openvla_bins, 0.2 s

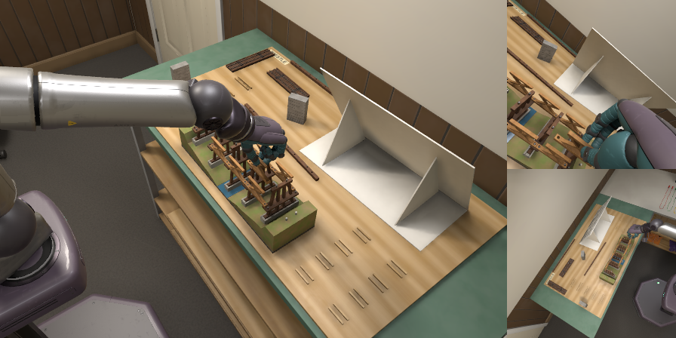R 12 -21 854, 1 67 74, 79 -45 40, 1, tips 15 40 124, 21 57 125, 3 55 124, -10 40 66, -21 39 59. Base. Camera 861, 0 -67 -74

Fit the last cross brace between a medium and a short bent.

106 102 146 129 125 127 0 128 128 128 128 128 128 128 128 128 128 128 128 128 128 128 128 128 128
